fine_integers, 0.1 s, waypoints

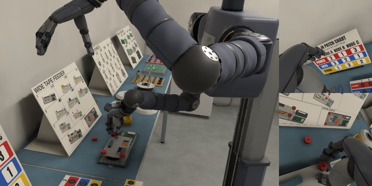R 410 -170 50, 0 0 -100, 49 -87 0, 28, tips 15 25 124, 24 69 126, 6 68 126, -10 40 66, -21 39 59. L 560 254 503, 0 0 -100, -100 0 0, 96, tips 15 12 123, 21 -106 124, 4 -106 125, -13 -107 122, -28 -104 102. Base. Camera 475 1068 699, -12 -93 -35, -99 10 7
40973,-17023,4990,30409,7882,-69,2788,1472,2550,12446,2412,6867,12568,612,6808,12576,-980,4007,6585,-2115,3919,5929,55984,25400,50290,22215,-22208,-6,9600,1509,1201,12308,2106,-10566,12423,400,-10620,12530,-1251,-10691,12154,-2811,-10438,10222,0,0,0

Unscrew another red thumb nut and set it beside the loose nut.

40979,-16997,4995,30355,8061,-24,1606,1469,3036,12448,2412,6267,12568,612,6107,12584,-985,3999,6589,-2088,3916,5922,55962,25374,50266,22216,-22211,-9,9600,1509,1201,12308,2106,-10566,12423,400,-10620,12530,-1251,-10691,12154,-2811,-10438,10221,7,-2,-7
